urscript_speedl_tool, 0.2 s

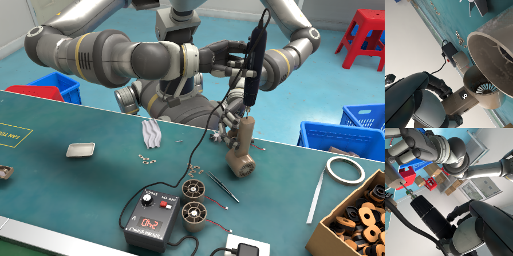R 125 282 504, 91 -3 -42, 42 16 89, 12, tips 13 24 106, 19 63 106, 5 33 54, -13 58 102, -23 57 92. L 128 469 496, 40 19 -90, 91 2 41, 26, tips 13 -18 105, 20 -57 105, 6 -57 105, -8 -36 47, -18 -35 43. Camera 1316, 1 65 76, 100 -2 0

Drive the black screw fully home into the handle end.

speedl(in_tool([0.011, 0.002, 0.000, 0.00, 0.00, 0.00]), a=5) # right
rq_move(255) # right
set_thumb([0.000, 0.000, 0.000]) # right
set_index([0.000, 0.000, 0.000]) # right
set_middle([0.000, 0.000, 0.000]) # right
set_ring([0.000, 0.000, 0.000]) # right
set_little([0.000, 0.000, 0.000]) # right
speedl(in_tool([0.000, 0.000, 0.000, 0.00, 0.00, 0.00]), a=5) # left
rq_move(218) # left
set_thumb([0.000, 0.000, 0.000]) # left
set_index([0.000, 0.000, 0.000]) # left
set_middle([0.000, 0.000, 0.000]) # left
set_ring([0.000, 0.000, 0.000]) # left
set_little([0.000, 0.000, 0.000]) # left
